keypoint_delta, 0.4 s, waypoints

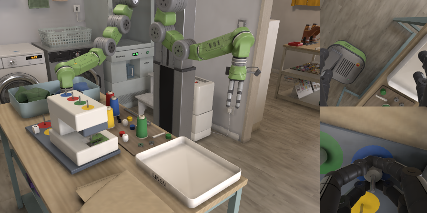R -434 606 1222, 0 100 0, 86 0 -51, 0, tips 20 -4 145, 18 2 144, -18 3 145, -18 -3 145. L 325 424 1096, 0 100 0, -31 0 -95, 126, tips 18 74 147, 18 -74 147, -18 -74 147, -18 74 147. Base. Camera 1422, 1 39 92, 100 -1 0

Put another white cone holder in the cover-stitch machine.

R500481500482499512519499490t499485501i500517503m500517502r500484502 L500500500500500500500500500 B500500500
